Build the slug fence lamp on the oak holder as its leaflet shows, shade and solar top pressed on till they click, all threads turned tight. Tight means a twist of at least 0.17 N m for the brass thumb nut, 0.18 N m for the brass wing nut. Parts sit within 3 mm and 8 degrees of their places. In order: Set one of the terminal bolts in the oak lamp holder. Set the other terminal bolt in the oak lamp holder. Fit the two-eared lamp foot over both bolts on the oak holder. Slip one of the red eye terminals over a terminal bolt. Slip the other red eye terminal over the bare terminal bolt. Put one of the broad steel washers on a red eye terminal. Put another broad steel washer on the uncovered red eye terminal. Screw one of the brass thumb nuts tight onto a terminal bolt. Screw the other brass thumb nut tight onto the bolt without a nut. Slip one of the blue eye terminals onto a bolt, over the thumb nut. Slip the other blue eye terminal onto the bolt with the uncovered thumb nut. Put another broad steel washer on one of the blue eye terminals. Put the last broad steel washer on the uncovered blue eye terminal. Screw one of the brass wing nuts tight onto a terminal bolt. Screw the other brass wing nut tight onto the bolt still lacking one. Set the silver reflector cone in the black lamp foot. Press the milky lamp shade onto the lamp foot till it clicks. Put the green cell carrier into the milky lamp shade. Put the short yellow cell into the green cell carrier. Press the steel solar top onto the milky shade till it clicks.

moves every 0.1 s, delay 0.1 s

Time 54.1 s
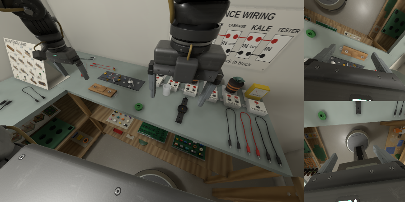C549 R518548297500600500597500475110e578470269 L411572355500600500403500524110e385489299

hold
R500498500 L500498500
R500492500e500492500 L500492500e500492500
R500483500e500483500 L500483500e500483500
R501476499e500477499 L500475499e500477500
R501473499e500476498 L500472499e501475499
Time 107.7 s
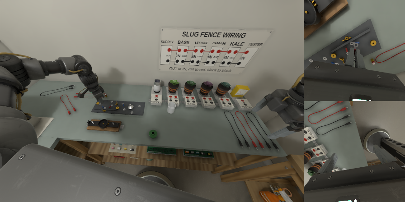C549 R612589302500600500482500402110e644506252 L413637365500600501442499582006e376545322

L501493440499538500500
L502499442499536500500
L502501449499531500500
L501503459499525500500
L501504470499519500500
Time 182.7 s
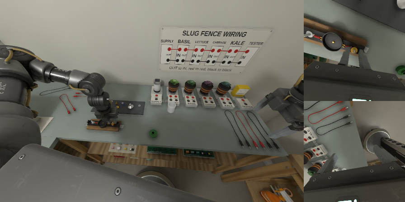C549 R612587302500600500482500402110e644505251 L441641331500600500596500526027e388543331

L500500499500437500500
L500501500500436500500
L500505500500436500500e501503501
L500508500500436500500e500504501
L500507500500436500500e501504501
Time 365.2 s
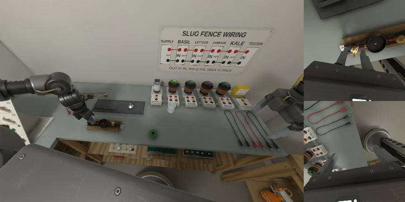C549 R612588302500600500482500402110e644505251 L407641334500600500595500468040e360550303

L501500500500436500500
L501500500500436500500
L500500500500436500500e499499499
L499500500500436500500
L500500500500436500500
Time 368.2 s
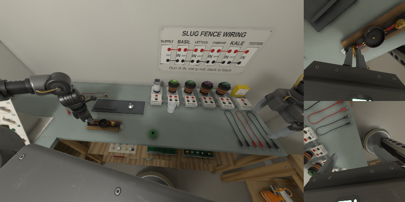C549 R612588302500600500482500402110e644505251 L407641334500600500572500431021e360550303

L500500500500436500500
L500500500500436500500
L500500499500436500500
L500499500500437500500
Re500500500 L500500500500436500500e501498502
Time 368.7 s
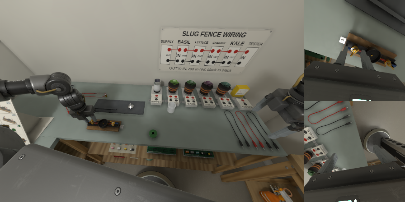C549 R612588302500600500482500402110e644505251 L407641334500600500594500534040e360550303

L500500500500437500500
L501500500500437500500
L500500500500436500500
L500500500500435500500
L500500500500436500500e500499500
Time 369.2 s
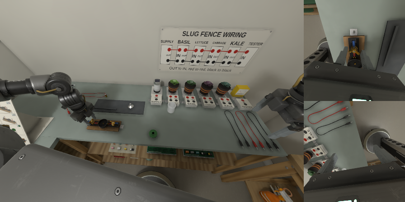C549 R612588302500600500482500402110e644505251 L407641334500600500511500599040e360551303

L500500500500445500460
L500500500500486500500
L500500499499532500500
L500500500500557500500
Re499500500 L500500500500564500500e500497500
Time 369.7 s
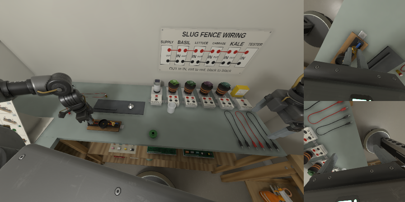C549 R612589302500600500482500402110e644505251 L407642334500600500487500599012e360551303

L500500500500564500500
L500500500500564500500
L500500500500563500500
L500500500500564500500
L500500500500564500500e500498500
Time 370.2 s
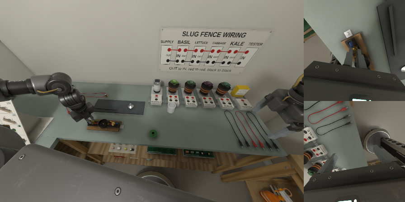C549 R612588302500600500482500402110e644505251 L407641334500600500583500556012e360551303

L500500500500564500500
L500500500500564500500
L500500500500564500500
L500500500500564500500e501497499
L499500500500556500528
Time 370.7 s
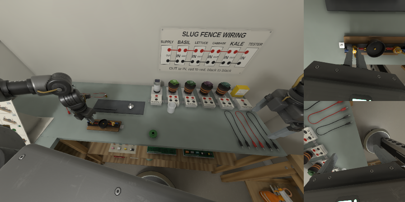C549 R612589302500600500482500402110e644505251 L407641334500600500587500450012e360550303

L499499500500514500500
L499499500500468500500
L500499500500442500500
L500500499500437500500
Re500500500 L500500500500436500500e501499501
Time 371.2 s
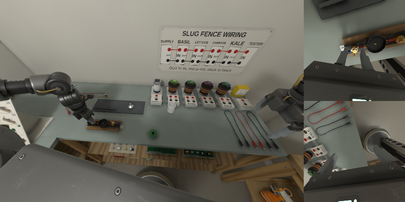C549 R612588302500600500482500402110e644505251 L407641334500600500595500468040e360550303

L500500500500436500500
L500500500500436500500
L500500499500436500500
L500500500500436500500
Re500500500 L500500500500436500500e501498501
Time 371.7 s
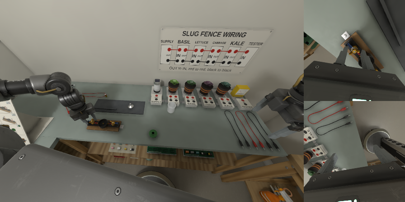C549 R612588302500600500482500402110e644505251 L407641334500600500571500571040e360550303

L500500500500436500500
L501499500500437500500
L500500500500436500500
L500500500500440500500
L500500500500461500500
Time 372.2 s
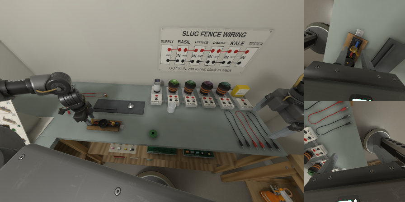C549 R612588302500600500482500402110e644505251 L407641334500600500468500595040e360551303

L500500500500484499500
hold
L500500500500500500500
hold
hold
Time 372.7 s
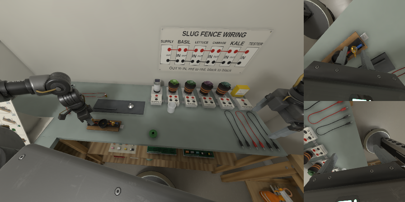C549 R612588302500600500482500402110e644505251 L407641334500600500446500584040e360551303

L500500499500525500460e500496500
L500500499500549500500
L500500500500562500500
L500500500500564500500
L500500500500564500500
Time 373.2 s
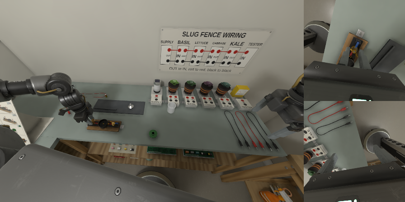C549 R612589302500600500482500402110e644505251 L407641334500600500508500600013e360551303

Re499500500 L500500500500564500500e501497501
L500500500500564500500
L500500500500563500500
L500500500500564500500
L500500500500564500500
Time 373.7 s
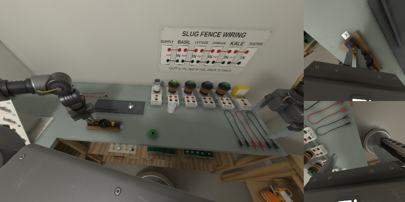C549 R612588302500600500482500402110e644505251 L407641334500600499593500536012e360550303

L500500500501564500500e501498499
L500500500501563500500
L500500500500564500500
L500500500500556500528
L499500500500515500500
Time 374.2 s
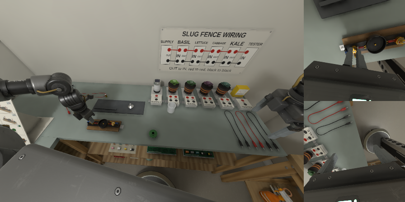C549 R612588302500600500482500402110e644505251 L407641334500600500574500433012e360550303

L499499500500468500500
Re499500500 L500499500500442500500e501498501
L500500500500437500500
L500500500500436500500
L500500500500437500500
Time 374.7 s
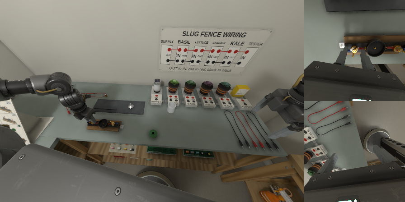C549 R612588302500600500482500402110e644505251 L407641334500600500599500489040e360550303

Re500500500 L500500500500436500500e500499501
L500500499500436500500
L500499500500436500500
L500499500500435500500
L500500500500436500500
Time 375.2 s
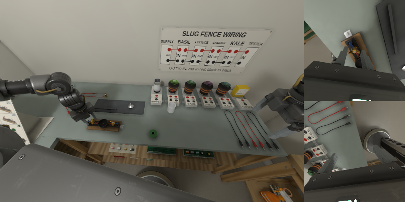C549 R612588302500600500482500402110e644505251 L407641334500600500553500585040e360550303

Re500500500 L500500500500436500500e500498501
L500500500500437500500
L500500500500445500460
L500500499500486500500
L500500500500531500500
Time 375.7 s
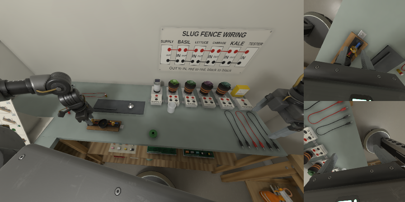C549 R612588302500600500482500402110e644505251 L407641334500600500456500590038e360550303

L500500500500558500500
L500500500500563500500e501498500
L500500500500564500500
L500500500500564500500
L500500500500564500500
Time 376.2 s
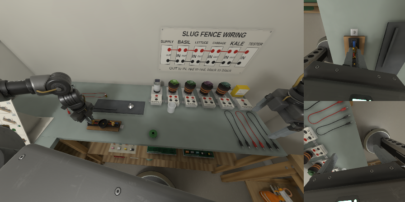C549 R612588302500600500482500402110e644505251 L407641334500600500550500586012e360550303

Re500500499 L500500500500564500500e501497501
L500500500500564500500
L500500500500564500500
L500500500500564500500
L500500500500564500500
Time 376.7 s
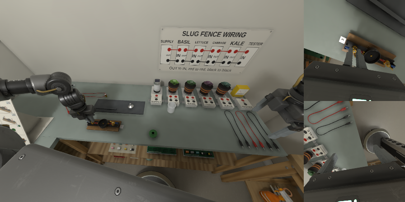C549 R612588302500600500482500402110e644504251 L407641334500600500600500493012e360550303

L499500500500564500500e501498500
L499500500500555500528
L499500500500514500500
L499500500500469500500
L500500500500443500500
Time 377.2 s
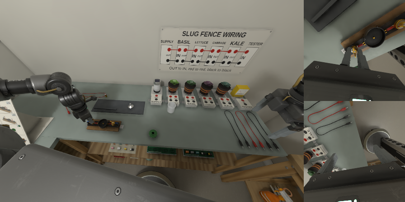C549 R612588302500600500482500402110e644505251 L407641334500600500573500431034e360550303

Re500500500 L500499500500436500500e501498501
L500500499500436501500
L501500499500437501500
L501500499500436500500
L500499500501435500500
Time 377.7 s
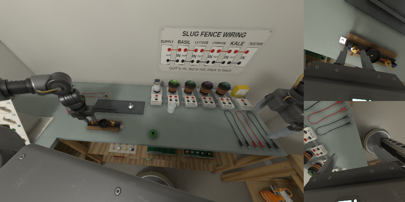C549 R612588302500600500482500402110e644505251 L407641334500600499594501533040e360550303

L499500500500436500500e499499499
Re501503501 L500500500500437500500
L500500500500437500500
Re501504500 L500500500500436500500e500500500
L500500500500436500500
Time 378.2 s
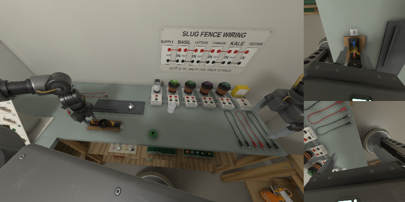C549 R612588302500600500482500402110e644505251 L407641334500600500511500599040e360550303

L500500500500440500500
L500500500500461500500
L500500500500484500500
hold
hold
